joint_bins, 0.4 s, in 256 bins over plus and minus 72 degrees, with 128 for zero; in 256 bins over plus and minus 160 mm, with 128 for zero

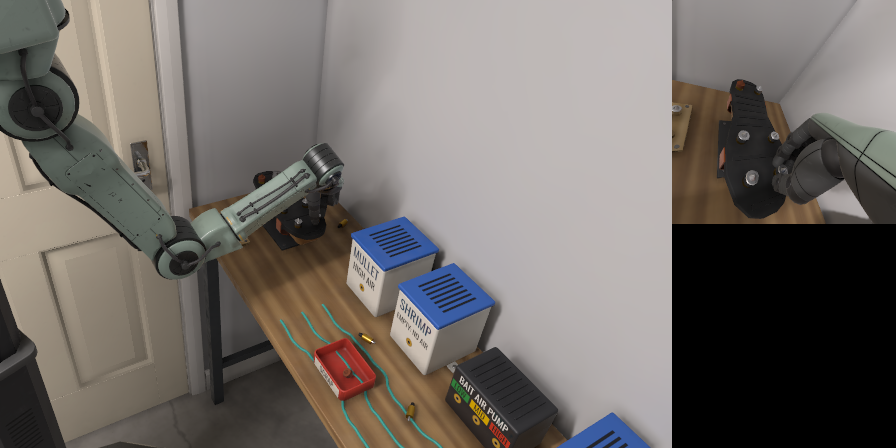R joints 21 22 93 27 -89 -43, 656 -109 119, 0 1 -100, 89 46 0, 9, tips 19 42 148, 31 69 150, 8 71 150, -14 50 69. Torso joints 749. Base. Camera -297 -787 1014, 66 43 -62, 60 -79 9

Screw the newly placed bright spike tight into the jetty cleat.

117 119 142 91 140 188 0 128 128 128 128 127 128 128 128 128 128 129 127 128 128 128 128
